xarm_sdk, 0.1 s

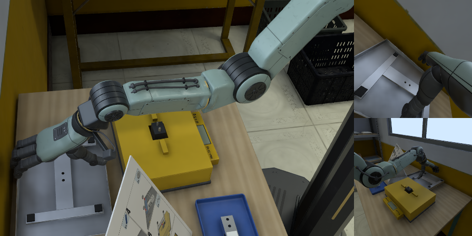R 614 464 64, 6 -9 -99, 85 53 1, 115, tips 19 -44 126, 27 155 126, 5 156 127, -17 157 122. Base. Camera 207 970 951, 17 -65 -74, -94 -33 8
arm.set_servo_cartesian([614.2, 463.7, 64.5, 179.7, 6.2, 121.7])
arm.set_gripper_position(850)
arm.move_thumb(19.1, -44.0, 125.5)
arm.move_index(27.2, 155.2, 126.2)
arm.move_middle(5.4, 155.5, 126.7)
arm.move_ring(-16.6, 156.6, 122.0)
base.move(0.0, 0.0, 0.0)

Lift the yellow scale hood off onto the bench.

arm.set_servo_cartesian([608.7, 457.0, 77.8, 179.6, 7.1, 124.9])
arm.move_thumb(19.1, -39.0, 129.0)
arm.move_index(27.2, 150.7, 130.7)
arm.move_middle(5.4, 151.5, 131.2)
arm.move_ring(-16.6, 152.1, 126.5)
